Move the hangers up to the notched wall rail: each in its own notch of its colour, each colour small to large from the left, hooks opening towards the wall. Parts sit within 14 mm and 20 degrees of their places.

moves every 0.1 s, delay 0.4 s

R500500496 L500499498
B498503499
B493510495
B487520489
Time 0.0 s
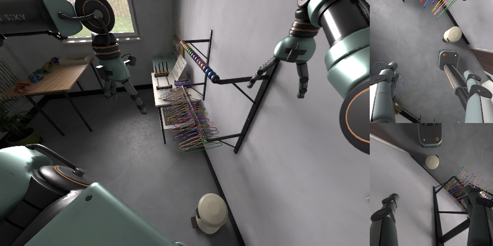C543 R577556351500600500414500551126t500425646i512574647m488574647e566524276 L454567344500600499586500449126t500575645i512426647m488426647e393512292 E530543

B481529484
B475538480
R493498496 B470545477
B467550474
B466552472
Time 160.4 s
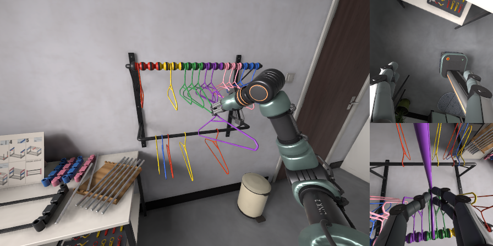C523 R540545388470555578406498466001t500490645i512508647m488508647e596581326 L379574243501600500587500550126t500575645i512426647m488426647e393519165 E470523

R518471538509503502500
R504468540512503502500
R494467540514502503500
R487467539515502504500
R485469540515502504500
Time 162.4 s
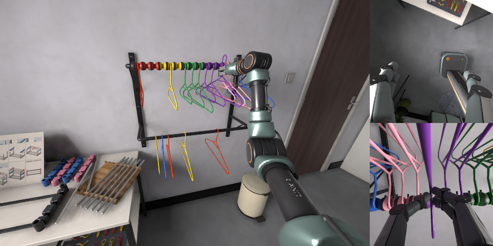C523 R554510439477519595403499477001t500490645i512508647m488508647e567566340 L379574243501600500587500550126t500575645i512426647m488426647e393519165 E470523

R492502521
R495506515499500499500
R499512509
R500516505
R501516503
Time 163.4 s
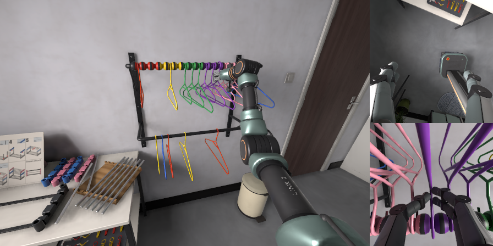C523 R551517450477522595403500477001t500490645i512508647m488508647e562564341 L379574243500600500587500550126t500575645i512426647m488426647e393519165 E470523

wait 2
Rt500503499i500498500m500497499
Rt500499500i500499500m500499500
Rt500499500i500501500m500502500
Rt500498500i500503500m500503500
Rt500497500i500504500m500504500
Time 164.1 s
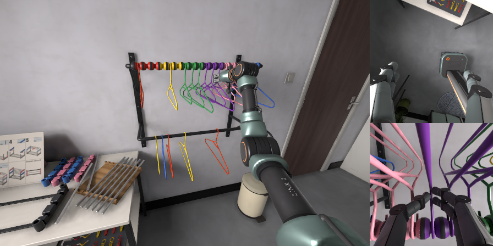C523 R551520450477521595403500477001t500490645i512508647m488508647e562565341 L379574243501600500587500550126t500575645i512426647m488426647e393519165 E470523

Rt500494500i500506500m500507500
hold
Rt500497500
hold
hold
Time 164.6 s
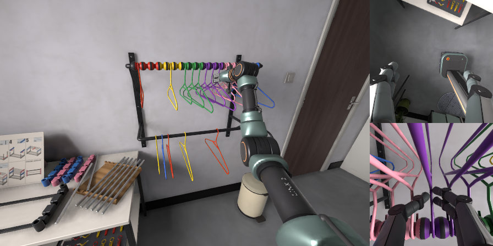C523 R551519450477521595403500477007t500487646i512511647m488511647e562565341 L379574243501600500587500550126t500575645i512426647m488426647e393519165 E470523

Rm500500499
hold
hold
R502497491
R504495483
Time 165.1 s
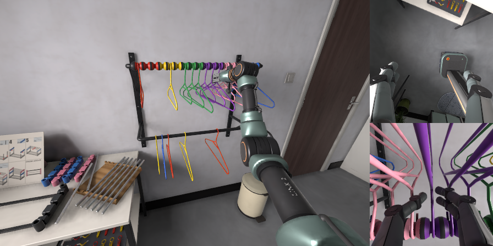C523 R551519450477521595403500477016t500483646i512516647m488517647e562565341 L379574243501600500587500550126t500575645i512426647m488426647e393519165 E470523

R507494474
R509493468
R507496463498502500500
R503501461497505499500
R499509456496507499500
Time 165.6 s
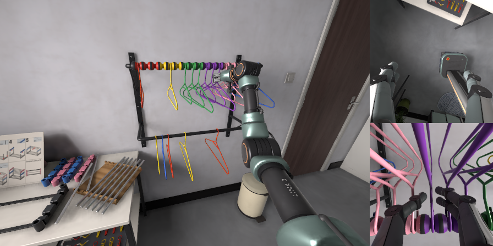C523 R551519447477521595403500477016t500483646i512516647m488516646e564567341 L379574243501600500587500550126t500575645i512426647m488426647e393519165 E470523

R496518453495507499500
R494524452495507499500
R494528455495508499500
R494534459496508500500
R495539463496507500500
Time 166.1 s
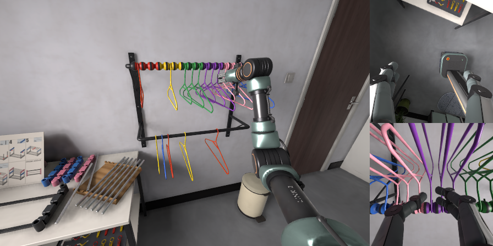C523 R553519427484525595401500483016t500483646i512516647m488516646e573576338 L379574243501600500587500550126t500575645i512426647m488426647e393519165 E470523

R497544471496506500500
R499548480496506500500
R499551493497505500500
R499552504499504500500
R498549515
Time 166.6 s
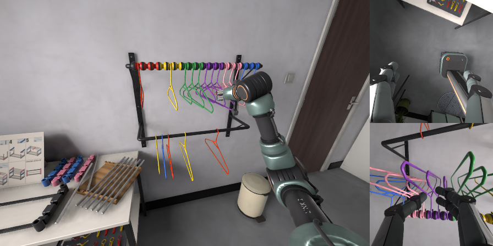C523 R550537404498532595400501497016t500483646i512516647m488516646e586587330 L379574243501600500587500550126t500575645i512426647m488426647e393519165 E470523

R498547523501500500500
R499545529502499500500
R502543530502498500500
R505543531503497500500
R509543531504495500500
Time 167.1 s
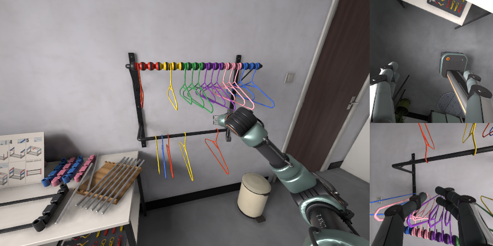C523 R549564402506535594400501506016t500483646i512516647m488516646e600594318 L378574243501600500587500550126t500575645i512426647m488426647e393519165 E470523

R511542530504494500500
R513540530504494500500
R515540531505493501500
R515541532505492501500
R514538533505492501500
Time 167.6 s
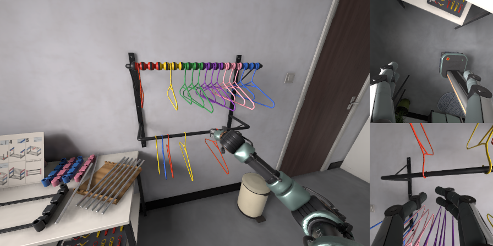C523 R550589419502530595400501502016t500483646i512516647m488516646e600604311 L379574243501600500587500550126t500575645i512426647m488426647e393519165 E470523

R512534533505492501500
R508527531505493501500
R503516526504494501500
R500507515
hold
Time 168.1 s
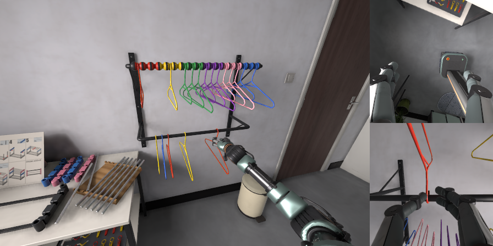C523 R557612437489522597401500488016t500483646i512516647m488516646e596611309 L378574243501600500587500550126t500575645i512426647m488426647e393519165 E470523

R500498499
hold
hold
R499500507t500505499i500495499m500496500
R498500514i500494499
